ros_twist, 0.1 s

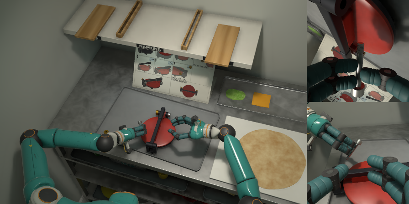R 547 -49 169, 3 96 -27, 100 -3 0, 24, tips 0 -21 146, 12 20 146, -12 20 147. L 539 102 104, 79 -31 -53, -1 85 -52, 2, tips 0 11 130, 12 -8 130, -12 -8 131. Base. Camera -219 -333 1374, 56 27 -78, 34 -94 -7

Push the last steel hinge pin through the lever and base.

right_twist: {linear: {x: 0.000, y: 0.000, z: 0.000}, angular: {x: 0.00, y: 0.00, z: 0.00}}
right_gripper: {position: 0.024}
right_thumb: {thumb_x: 0.000, thumb_y: 0.000, thumb_z: 0.000}
right_index: {index_x: 0.000, index_y: 0.000, index_z: 0.000}
right_middle: {middle_x: 0.000, middle_y: 0.000, middle_z: 0.000}
left_twist: {linear: {x: 0.008, y: -0.030, z: 0.017}, angular: {x: 0.79, y: -0.12, z: -0.47}}
left_gripper: {position: 0.000}
left_thumb: {thumb_x: 0.000, thumb_y: 0.000, thumb_z: 0.000}
left_index: {index_x: 0.000, index_y: 0.000, index_z: 0.000}
left_middle: {middle_x: 0.000, middle_y: 0.000, middle_z: 0.000}
cmd_vel: {linear: {x: 0.000, y: 0.000}, angular: {z: 0.00}}
